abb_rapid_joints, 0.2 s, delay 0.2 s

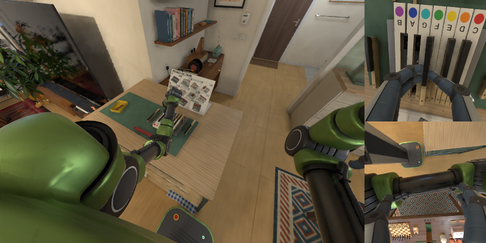R joints -3 76 130 -2 114 1, 270 -206 1447, 0 0 -100, 100 0 0, 126, tips 0 -75 146, 12 74 147, -12 74 147. L joints 18 37 73 -34 -98 -115, 637 455 971, -2 -9 -100, -4 99 -9, 6, tips 0 12 145, 12 -11 147, -12 -11 146. Torso joints 659. Base. Head 30 48. Camera 104 40 1663, 58 33 -75, 50 -87 0
T_ROB_R: MoveAbsJ [-3.1,76.0,130.2,-2.1,113.9,1.5], vmax, fine, tool0;
T_ROB_R: g_MoveTo 126.1;
T_ROB_R: Set_thumb [0.0,-74.8,145.6];
T_ROB_R: Set_index [11.5,73.6,146.7];
T_ROB_R: Set_middle [-11.5,73.6,146.7];
T_ROB_L: MoveAbsJ [18.2,36.9,72.5,-34.0,-98.3,-114.8], vmax, fine, tool0;
T_ROB_L: g_MoveTo 5.9;
T_ROB_L: Set_thumb [0.0,12.2,144.6];
T_ROB_L: Set_index [11.5,-10.6,146.9];
T_ROB_L: Set_middle [-11.5,-11.1,146.2];
Set_torso [659.0];
Set_base [0.0,0.0,0.0];
Set_head [29.9,48.0];

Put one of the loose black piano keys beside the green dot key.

T_ROB_L: MoveAbsJ [18.3,35.7,73.2,-33.4,-97.0,-113.9], vmax, fine, tool0;
T_ROB_L: g_MoveTo 0.0;
T_ROB_L: Set_thumb [0.0,1.2,140.6];
T_ROB_L: Set_index [11.5,0.4,141.9];
T_ROB_L: Set_middle [-11.5,-2.4,142.9];
Set_base [0.0,0.1,0.0];
